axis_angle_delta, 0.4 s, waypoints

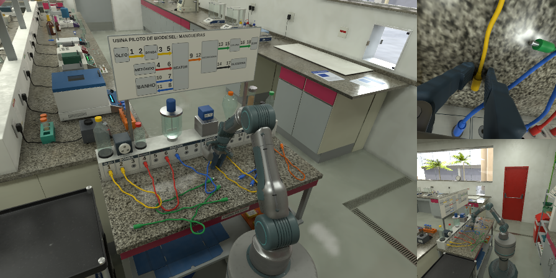R 611 17 14, 7 20 -98, -29 94 18, 26. Base. Camera -457 469 962, 78 -30 -55, -33 -94 4

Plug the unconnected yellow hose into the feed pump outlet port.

position: 0.6 0.1 -0.2; rotation: 0.22 -0.86 -0.45 0.1
base: 0.0 0.0 0.0
